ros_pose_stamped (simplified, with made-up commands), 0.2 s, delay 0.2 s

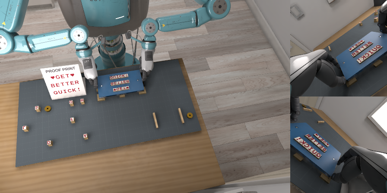R 376 -107 45, 5 2 -100, 100 -2 5, 18, tips 13 23 124, 14 71 125, 5 41 64. L 377 106 45, 2 -17 -99, -100 1 -2, 18, tips 13 -23 124, 14 -71 125, 6 -40 64. Base. Camera 868 -30 876, -41 14 -90, 22 97 5
right_pose: {position: {x: 0.3760, y: -0.1074, z: 0.0449}, orientation: {x: 0.714, y: 0.700, z: 0.026, w: 0.009}}
right_gripper: {position: 0.0175}
right_thumb: {thumb_x: 0.0127, thumb_y: 0.0231, thumb_z: 0.1244}
right_index: {index_x: 0.0143, index_y: 0.0707, index_z: 0.1254}
right_middle: {middle_x: 0.0053, middle_y: 0.0405, middle_z: 0.0638}
left_pose: {position: {x: 0.3774, y: 0.1064, z: 0.0450}, orientation: {x: 0.701, y: -0.708, z: 0.067, w: 0.051}}
left_gripper: {position: 0.0176}
left_thumb: {thumb_x: 0.0131, thumb_y: -0.0232, thumb_z: 0.1238}
left_index: {index_x: 0.0142, index_y: -0.0714, index_z: 0.1252}
left_middle: {middle_x: 0.0056, middle_y: -0.0403, middle_z: 0.0637}
base: {forward: 0.0000, left: 0.0000, turn_left: 0.000}

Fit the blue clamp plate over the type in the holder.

right_pose: {position: {x: 0.3753, y: -0.1053, z: 0.0432}, orientation: {x: 0.713, y: 0.701, z: 0.028, w: 0.008}}
right_gripper: {position: 0.0177}
right_thumb: {thumb_x: 0.0155, thumb_y: 0.0227, thumb_z: 0.1240}
right_index: {index_x: 0.0148, index_y: 0.0704, index_z: 0.1255}
right_middle: {middle_x: 0.0053, middle_y: 0.0404, middle_z: 0.0638}
left_pose: {position: {x: 0.3771, y: 0.1043, z: 0.0424}, orientation: {x: 0.699, y: -0.709, z: 0.069, w: 0.053}}
left_gripper: {position: 0.0178}
left_thumb: {thumb_x: 0.0153, thumb_y: -0.0231, thumb_z: 0.1240}
left_index: {index_x: 0.0144, index_y: -0.0711, index_z: 0.1252}
left_middle: {middle_x: 0.0057, middle_y: -0.0405, middle_z: 0.0640}
